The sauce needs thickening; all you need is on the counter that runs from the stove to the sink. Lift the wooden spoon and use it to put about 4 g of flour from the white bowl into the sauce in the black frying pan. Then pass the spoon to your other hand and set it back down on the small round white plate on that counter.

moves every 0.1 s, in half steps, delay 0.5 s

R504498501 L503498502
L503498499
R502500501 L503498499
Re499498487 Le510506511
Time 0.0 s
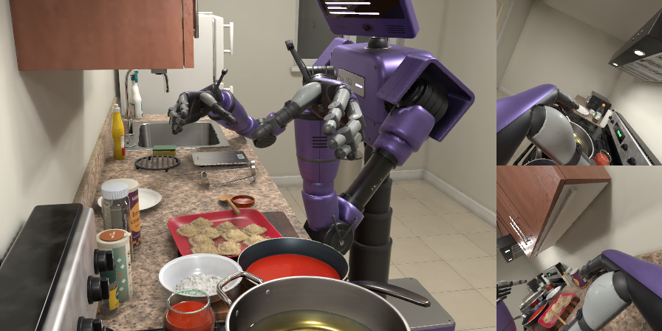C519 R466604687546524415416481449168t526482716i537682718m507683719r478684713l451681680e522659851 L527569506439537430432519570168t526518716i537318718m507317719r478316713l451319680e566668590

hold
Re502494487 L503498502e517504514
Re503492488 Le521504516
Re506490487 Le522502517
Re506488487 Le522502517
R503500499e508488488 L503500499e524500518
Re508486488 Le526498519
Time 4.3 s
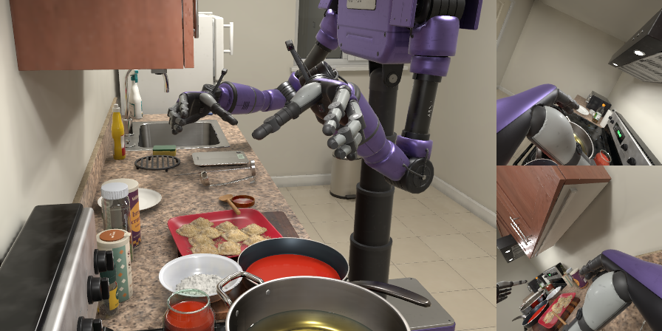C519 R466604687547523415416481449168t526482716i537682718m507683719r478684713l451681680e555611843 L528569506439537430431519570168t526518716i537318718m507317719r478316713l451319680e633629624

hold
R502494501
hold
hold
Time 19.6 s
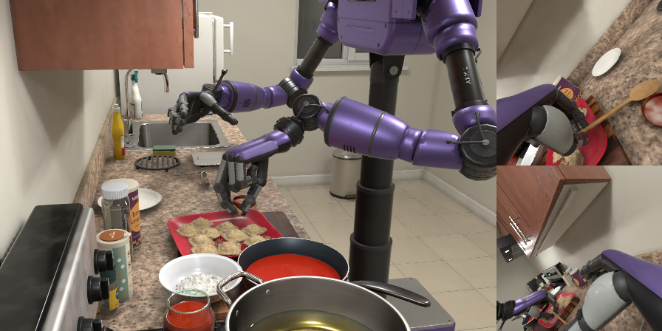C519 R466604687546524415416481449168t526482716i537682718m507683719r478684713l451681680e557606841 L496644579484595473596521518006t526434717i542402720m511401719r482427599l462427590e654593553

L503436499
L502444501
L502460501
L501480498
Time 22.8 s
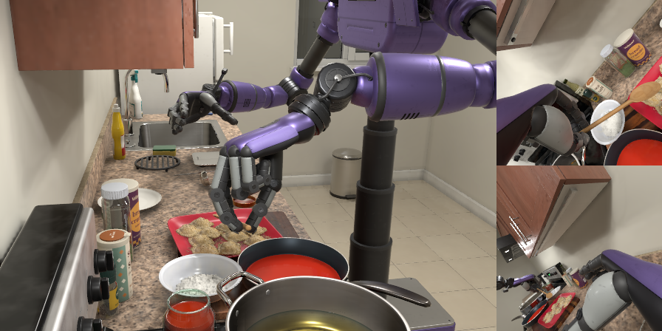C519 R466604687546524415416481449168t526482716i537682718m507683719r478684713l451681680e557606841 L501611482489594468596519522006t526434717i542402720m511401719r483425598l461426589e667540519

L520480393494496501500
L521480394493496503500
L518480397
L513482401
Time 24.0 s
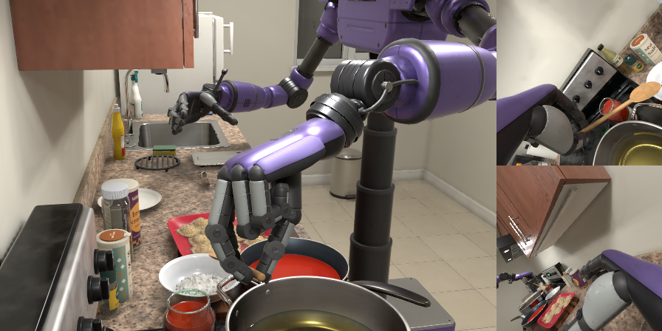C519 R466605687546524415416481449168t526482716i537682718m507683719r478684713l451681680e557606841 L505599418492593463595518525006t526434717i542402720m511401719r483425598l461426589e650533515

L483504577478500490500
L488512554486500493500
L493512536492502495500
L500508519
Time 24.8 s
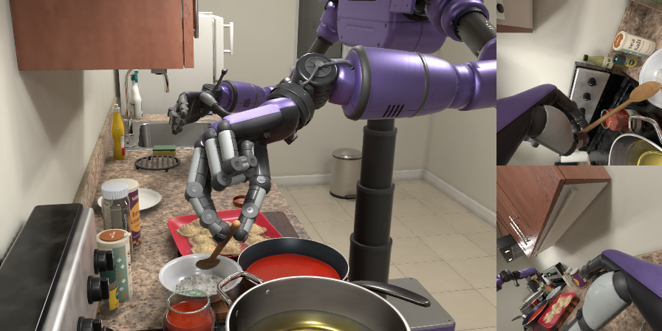C519 R466604687546524415416481449168t526481716i537682718m507683719r478684713l451681680e557606841 L496594440501573431597517520006t526434717i542402720m511401719r483425597l461426589e652542518

hold
L510498499
L512500500
L512500500t504477492i497513495m499511495
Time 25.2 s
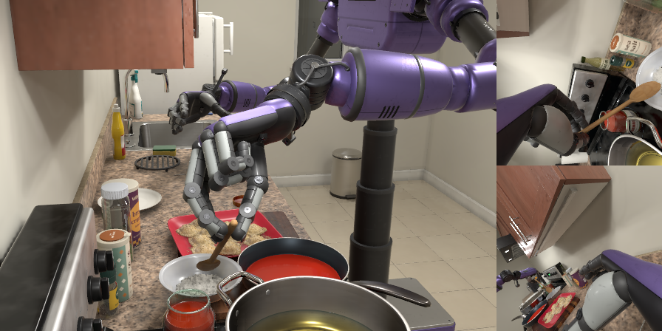C519 R466604687546524415416481449168t526481716i537682718m507683719r478684713l451681680e557606841 L495594442501573431597516519006t526434717i542402720m511401719r483425597l461426589e651543518

hold
hold
L508504498
L507512500
L506524499
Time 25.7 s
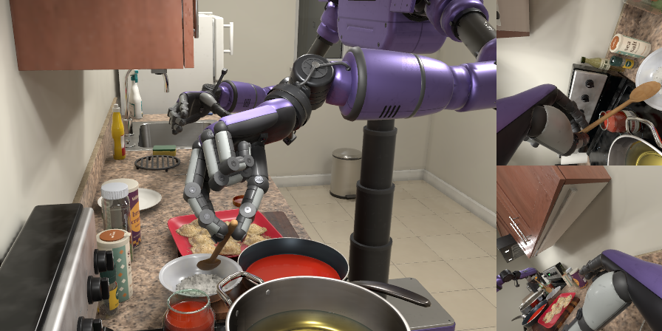C519 R466604687546524415416481449168t526482716i537682718m507683719r478684713l451681680e557606841 L495594442501573431597516519006t526434717i542402720m511401719r483425597l461426589e651543518

L506532499497500501500
L506538499
L504538501
L504536501
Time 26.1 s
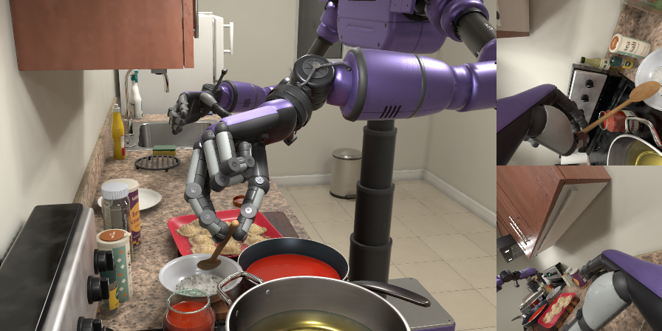C519 R466604687546524415416481449168t526482716i537682718m507683719r478684713l451681680e557606841 L496595442501573432597516519006t526434717i541402719m511401719r483425597l461426589e651543518

L504536501501502503500
L506534499507502504500
L507534497513500506500
L506530502517500507500
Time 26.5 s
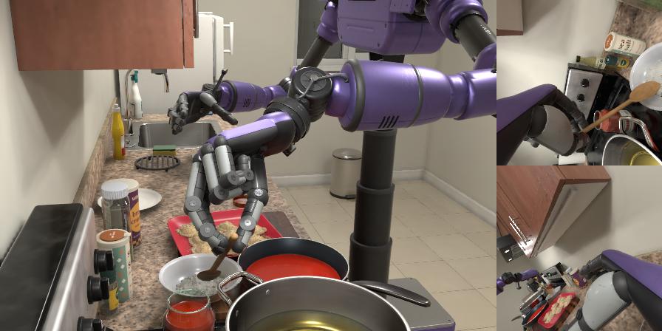C519 R466604687546524415416481449168t526482716i537682718m507683719r478684713l451681680e557606841 L495602442502572431597516519006t526434717i541402719m511401719r483425597l461426589e650547520

L506528506519500508500
L501522513516500508500
L501520520516500505500
L500514522516500505500
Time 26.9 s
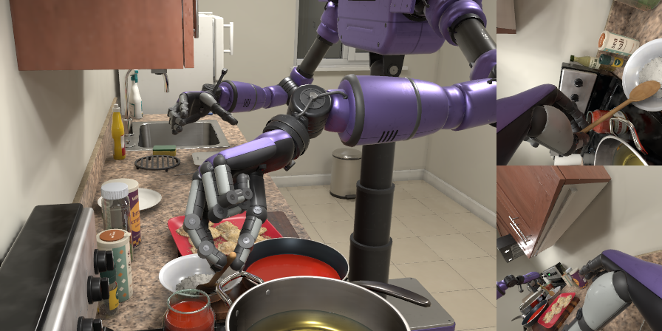C519 R466604687546524415416481449168t526482716i537682718m507683719r478684713l451681680e557606841 L495610442500574432597516518006t526434717i541402719m511401719r483425597l461426589e650551522

L501504517516500505500
L504496508519498508500
L508490498522498507500
L513486484525500509500
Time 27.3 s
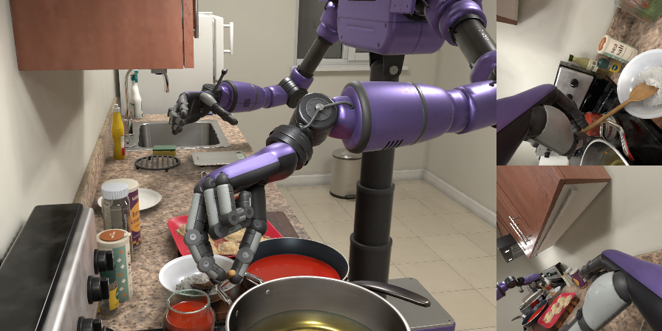C519 R466604687546524415416481449168t526481716i537682718m507683719r478684713l451681680e557606841 L494617444497582442596518520006t526434717i541402719m511401719r483425597l461426589e650552522

L515482474527500510500
L519480467527500510500
L520480465527498510500
L520480465527498510500
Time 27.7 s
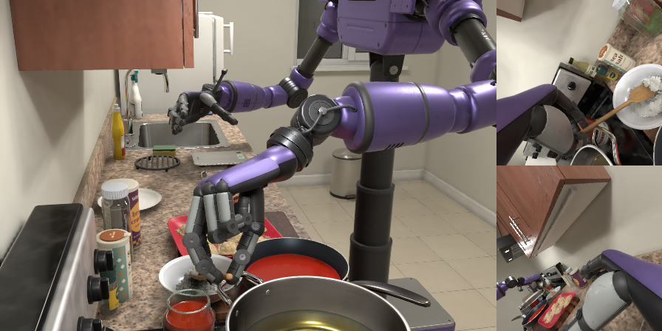C519 R466604687546524415416481449168t526482716i537682718m507683719r478684713l451681680e557606841 L493619448493588452595520523006t526434717i541402719m511401719r483425597l461426589e650551522

L518482469527498510500
L515486474521498509500
L513492484513496506500
L511496495
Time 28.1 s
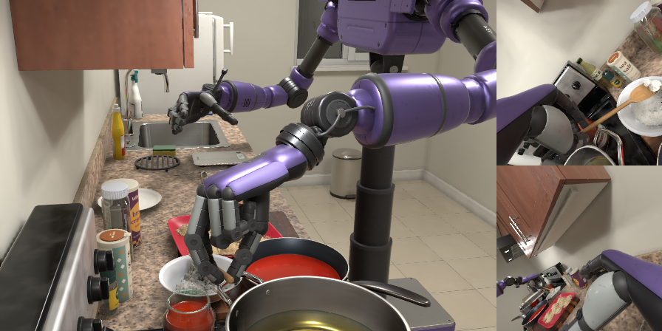C519 R466604687546524415416481449168t526481716i537682718m507683719r478684713l451681680e557606841 L494617445488594469594520526006t526434717i541402719m511401719r483425597l461426589e651544519

hold
L507498500498498499500
hold
hold
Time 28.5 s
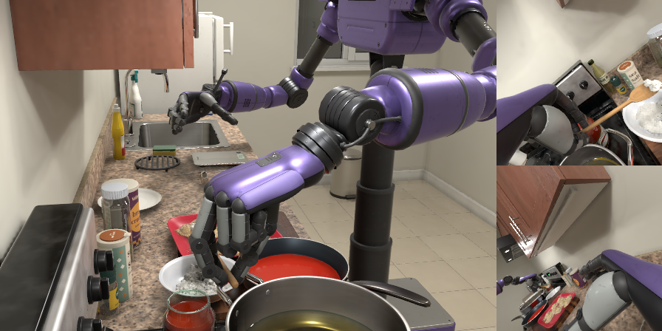C519 R466604687546524415416481449168t526482716i537682718m507683719r478684713l451681680e557606841 L496613440481597488593522529006t526434717i541402719m511401719r483425597l461426589e648543518

hold
hold
L509494501
hold
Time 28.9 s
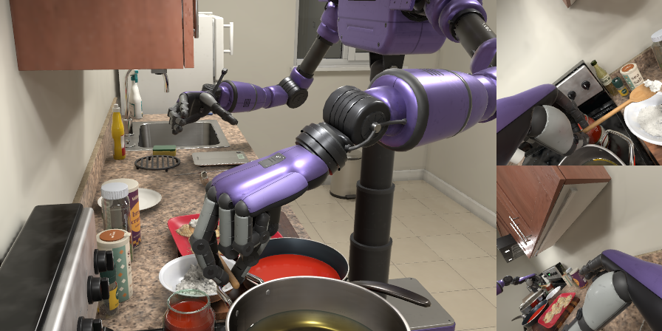C519 R466604687546524415416481449168t526481716i537682718m507683719r478684713l451681680e557606841 L496613439481598490593522531006t526434717i541402719m511401719r483425597l461426589e648543518

hold
hold
hold
L507498500
